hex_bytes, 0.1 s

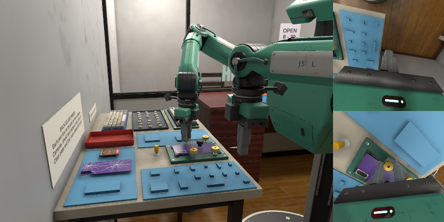R 71 332 809, -1 100 0, 53 1 85, 23. L 180 240 505, -1 100 0, 16 0 -99, 0. Base. Camera 377, 0 27 96, 100 1 0

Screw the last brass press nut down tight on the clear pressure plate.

8008008007F7806847D94800800800800800800FF0800800800
